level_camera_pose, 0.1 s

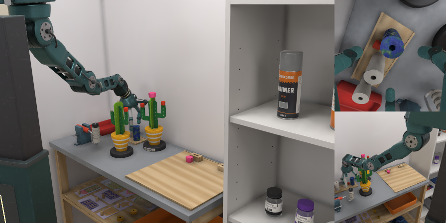R -211 635 1834, 0 100 0, -73 0 -69, 99, tips 0 -58 153, 50 29 153, -50 29 152. Base. Camera 724, -1 30 95, 100 3 0
R447659708500600500427500431099t500500500i500500500m500500500 B500500500

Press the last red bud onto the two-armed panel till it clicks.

R447660708500600500427500431100i499500500
